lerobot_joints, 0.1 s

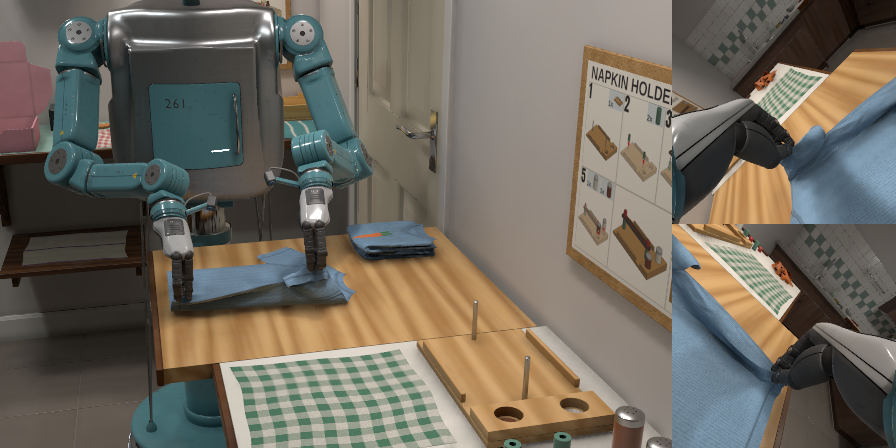R joints 43 6 -52 80 1 -67 47, 574 -16 43, 14 2 -99, 98 12 14, 0, tips 15 40 125, 22 50 126, 4 49 125. L joints 29 19 -20 101 9 -75 24, 566 220 88, 13 0 -99, -99 -2 -13, 0, tips 13 -47 121, 20 -54 125, 3 -54 124. Torso joints 346. Base. Camera 2045 106 684, -94 10 -33, 11 99 -1
{"right_j1.pos": 43.4, "right_j2.pos": 5.9, "right_j3.pos": -51.9, "right_j4.pos": 79.8, "right_j5.pos": 1.2, "right_j6.pos": -66.8, "right_j7.pos": 46.6, "right_grip.pos": 0, "right_thumb_x.pos": 14.6, "right_thumb_y.pos": 39.5, "right_thumb_z.pos": 125.1, "right_index_x.pos": 21.9, "right_index_y.pos": 49.9, "right_index_z.pos": 125.6, "right_middle_x.pos": 3.8, "right_middle_y.pos": 49.1, "right_middle_z.pos": 124.7, "left_j1.pos": 28.8, "left_j2.pos": 19.3, "left_j3.pos": -20.0, "left_j4.pos": 101.0, "left_j5.pos": 9.3, "left_j6.pos": -74.6, "left_j7.pos": 24.0, "left_grip.pos": 0, "left_thumb_x.pos": 12.9, "left_thumb_y.pos": -46.6, "left_thumb_z.pos": 120.7, "left_index_x.pos": 20.2, "left_index_y.pos": -54.1, "left_index_z.pos": 124.6, "left_middle_x.pos": 2.7, "left_middle_y.pos": -54.4, "left_middle_z.pos": 124.0, "t1.pos": 345.9, "forward.pos": 0.0, "left.pos": 0.0, "turn_left.pos": 0.0}

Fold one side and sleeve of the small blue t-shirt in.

{"right_j1.pos": 42.3, "right_j2.pos": 7.5, "right_j3.pos": -53.7, "right_j4.pos": 82.6, "right_j5.pos": -0.9, "right_j6.pos": -66.5, "right_j7.pos": 49.1, "right_grip.pos": 0, "right_thumb_x.pos": 19.8, "right_thumb_y.pos": 77.0, "right_thumb_z.pos": 105.4, "right_index_x.pos": 17.6, "right_index_y.pos": 24.9, "right_index_z.pos": 112.5, "right_middle_x.pos": 4.9, "right_middle_y.pos": 38.8, "right_middle_z.pos": 118.9, "left_j1.pos": 24.5, "left_j2.pos": 17.6, "left_j3.pos": -20.4, "left_j4.pos": 107.1, "left_j5.pos": 1.1, "left_j6.pos": -78.1, "left_j7.pos": 30.6, "left_grip.pos": 0, "left_thumb_x.pos": 19.0, "left_thumb_y.pos": -70.0, "left_thumb_z.pos": 107.9, "left_index_x.pos": 19.6, "left_index_y.pos": -35.2, "left_index_z.pos": 114.9, "left_middle_x.pos": 4.3, "left_middle_y.pos": -44.5, "left_middle_z.pos": 119.0, "t1.pos": 346.8, "forward.pos": -0.1, "left.pos": -0.1, "turn_left.pos": 0.0}
